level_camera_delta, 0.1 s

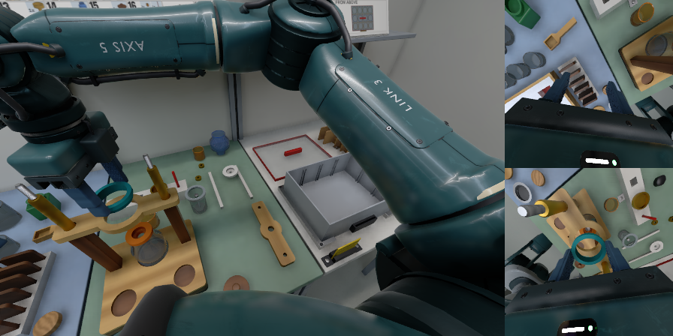R -238 242 206, -1 100 1, -7 -1 100, 58. L -474 309 163, 8 98 19, 94 -1 -35, 68. Base. Head -23 42. Camera 1271, 0 67 74, 100 0 0

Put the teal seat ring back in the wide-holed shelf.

R499513495500500500492 L500500500
